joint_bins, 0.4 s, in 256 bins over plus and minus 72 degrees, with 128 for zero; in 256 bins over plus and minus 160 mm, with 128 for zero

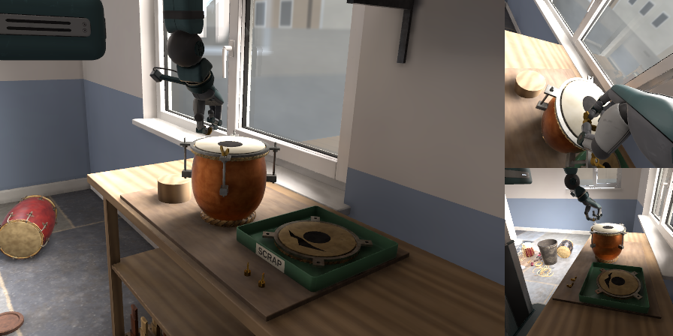R joints -28 53 123 -33 0, 467 232 1037, 0 0 -100, 88 47 0, 2, tips 18 34 106, 18 57 108, 7 45 62. Torso joints 939. Camera -34 -671 1274, 55 78 -30, 82 -57 4

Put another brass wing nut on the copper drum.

112 132 114 138 128 0 128 128 128 128 128 128 128 128 128 128
